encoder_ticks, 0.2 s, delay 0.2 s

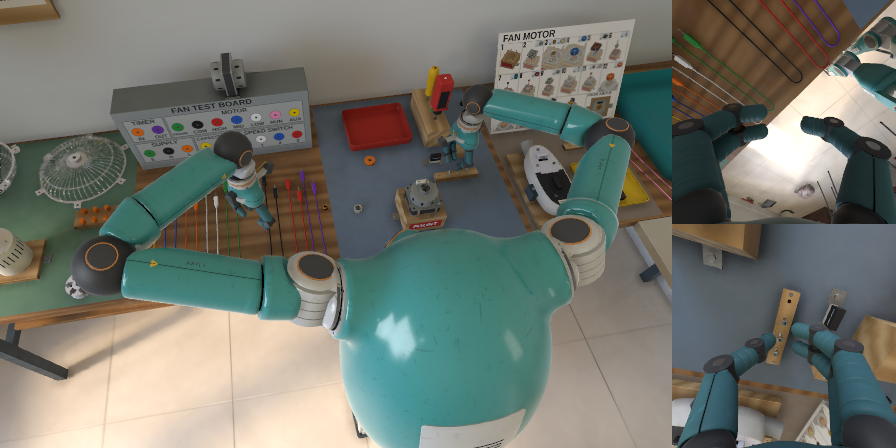R joints 85 63 -71 98 87 -83 35, 503 -223 76, 0 1 -100, 95 31 0, 17, tips 0 -18 146, 12 16 147, -12 16 147. L joints 84 109 -61 134 -71 84 -93, 317 345 202, -1 0 -100, -76 -65 1, 32, tips 0 25 130, 12 -24 131, -12 -24 131. Torso joints 454. Base. Camera -254 233 1068, 52 -7 -85, -15 -99 -1
3017,2767,1242,3159,3044,1107,2445,17,0,-18,146,12,16,147,-12,16,147,3006,3292,1356,3571,1236,3004,990,32,0,25,130,12,-24,131,-12,-24,131,454,0,0,2048

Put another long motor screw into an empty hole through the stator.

3003,2774,1242,3179,3017,1132,2456,17,0,-18,146,12,16,147,-12,16,147,3006,3291,1356,3571,1236,3004,990,32,0,25,129,12,-24,131,-12,-24,131,454,0,0,2048
